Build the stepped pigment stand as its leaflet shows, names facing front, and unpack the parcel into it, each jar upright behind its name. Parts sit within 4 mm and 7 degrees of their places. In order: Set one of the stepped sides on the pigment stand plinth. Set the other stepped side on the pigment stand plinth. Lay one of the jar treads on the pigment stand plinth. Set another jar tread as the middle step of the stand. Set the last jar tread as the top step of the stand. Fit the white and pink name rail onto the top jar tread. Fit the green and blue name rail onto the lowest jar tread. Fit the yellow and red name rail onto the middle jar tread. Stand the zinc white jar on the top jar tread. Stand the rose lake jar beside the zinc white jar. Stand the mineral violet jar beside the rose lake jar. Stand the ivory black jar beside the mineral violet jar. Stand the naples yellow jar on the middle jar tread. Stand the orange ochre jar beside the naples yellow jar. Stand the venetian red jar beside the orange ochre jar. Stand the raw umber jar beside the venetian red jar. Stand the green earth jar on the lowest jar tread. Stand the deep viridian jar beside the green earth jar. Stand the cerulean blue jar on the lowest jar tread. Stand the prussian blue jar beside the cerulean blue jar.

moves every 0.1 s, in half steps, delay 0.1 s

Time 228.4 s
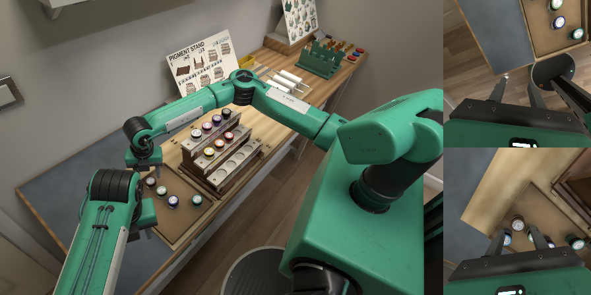C548 R451695380501600499599499514056e529629431 L460659312500600500594500533048e462616219

hold
R502502501
hold
hold
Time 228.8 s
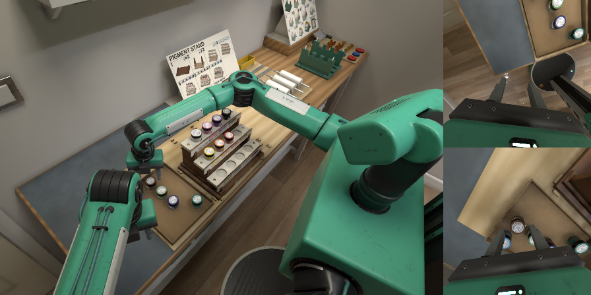C548 R451696380501600499599499514056e529630431 L460659311500600500594500533048e462616219

hold
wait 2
R505498503 L505498503
hold
hold
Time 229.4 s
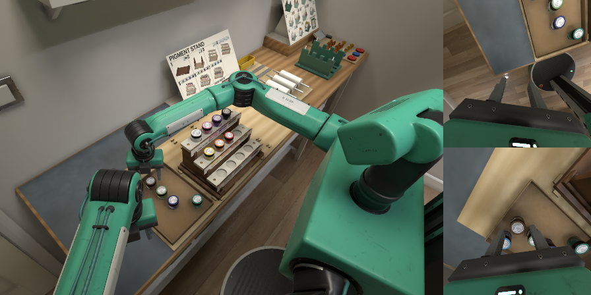C548 R451696381501600499599499514056e529629431 L460659312500600500594500533048e462615219

R503498502
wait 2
R503504499
R504514500
R503524502
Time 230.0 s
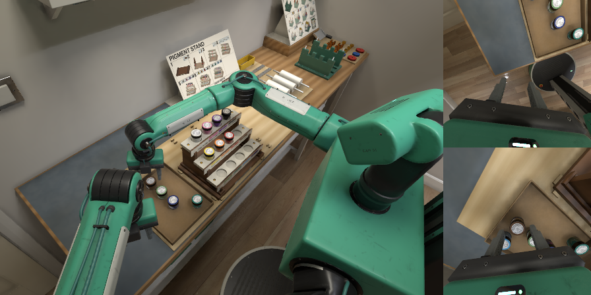C548 R451697381501600499599499514056e529630431 L460659312500600500594500533048e462615219

R503528502 L503498502
R502522501
R502510501
R503502499
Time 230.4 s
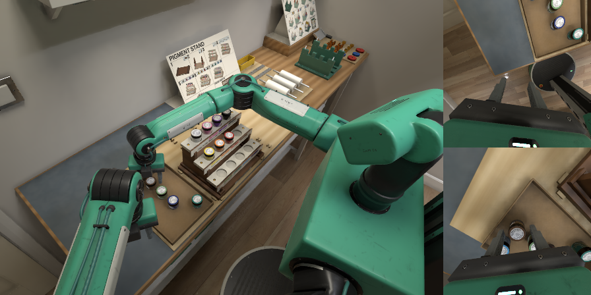C548 R452702381501600499599499514056e529633431 L460659312500600500594500533048e462615219

R504500500500500500460
R503498502500500500460
R502498501500500500460
R502498501500500500490
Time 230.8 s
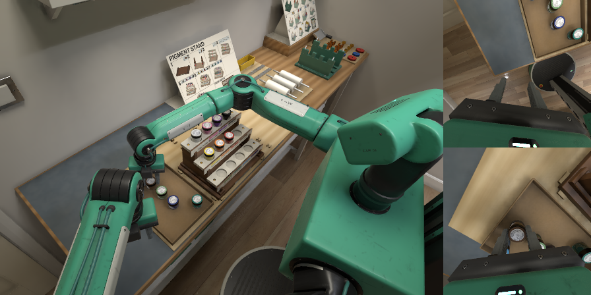C548 R452703381501600499599499514037e529633431 L461659312500600500594500533048e462615219

R503498499500500500490
R503498499499500502490
hold
R503498502500500500500
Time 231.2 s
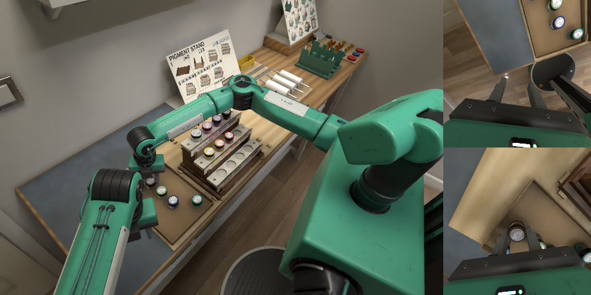C548 R452703381501600499599499514037e529633431 L461659312500600500594500533048e462615219

hold
hold
hold
R503480499
R503460499
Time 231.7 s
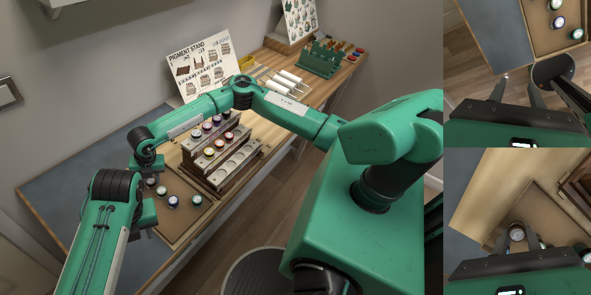C548 R452703381501600499599499514037e529632431 L460659312500600500594500533048e462615219

R502430501
R505406503
R516396508
R530400516500498500500
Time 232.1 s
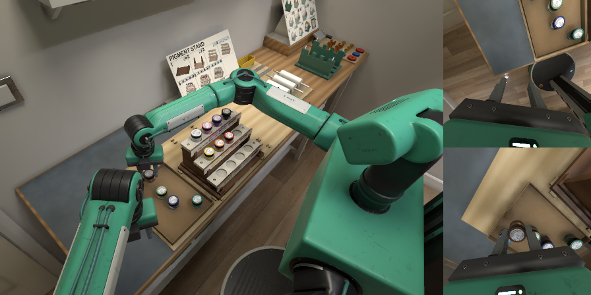C548 R452689381501600499599499514037e530626432 L460659312500600500594500533048e462615219

R546408528500496500500
R560416537500496500500e546452540
R572428544500496500500
R577438547501496498500
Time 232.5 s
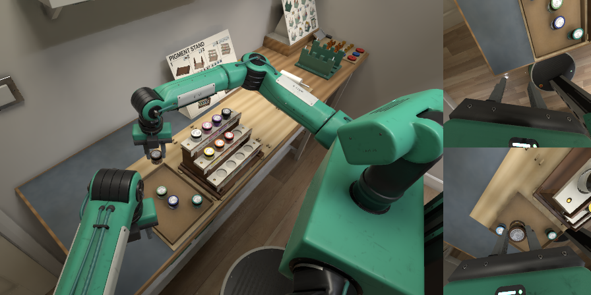C548 R462667388500600500599500517037e542613442 L461659312500600500594500533048e462616219

R582448550499494497500
R586454551498494499500
R590462555500494500500
R590466555501494498500
